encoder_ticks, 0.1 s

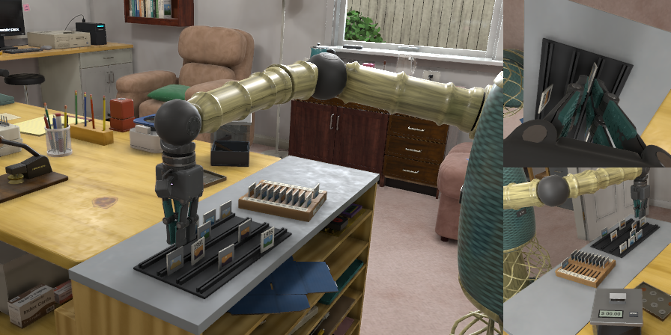R joints 100 -9 83 74 103 85 -3, 680 358 85, -1 -1 -100, 100 -10 -1, 10. Torso joints 483. Camera 122 1116 550, 44 -84 -32, -88 -48 3
3188,1949,2988,2886,3215,3016,2010,10,483

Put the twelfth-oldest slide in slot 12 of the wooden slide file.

3184,1942,2984,2878,3207,3006,2009,10,483
